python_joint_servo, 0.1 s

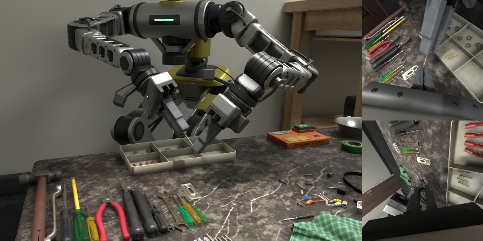R joints 81 -9 -99 61 -93 30 -76, 495 254 527, 23 72 -65, -45 -51 -73, 13. L joints 31 52 -23 86 86 -76 -86, 507 301 496, 29 -54 -79, -94 0 -34, 2. Torso joints 18. Camera 1112 553 739, -87 -42 -27, -44 90 0
right.servo_j([1.406, -0.154, -1.729, 1.066, -1.624, 0.516, -1.326])
right.gripper.move(0.013)
left.servo_j([0.546, 0.906, -0.398, 1.502, 1.507, -1.333, -1.497])
left.gripper.move(0.002)
torso.move(0.018)

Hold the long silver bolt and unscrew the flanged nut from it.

right.servo_j([1.412, -0.151, -1.731, 1.066, -1.603, 0.519, -1.874])
right.gripper.move(0.000)
left.servo_j([0.546, 0.908, -0.397, 1.500, 1.507, -1.334, -1.499])
left.gripper.move(0.000)
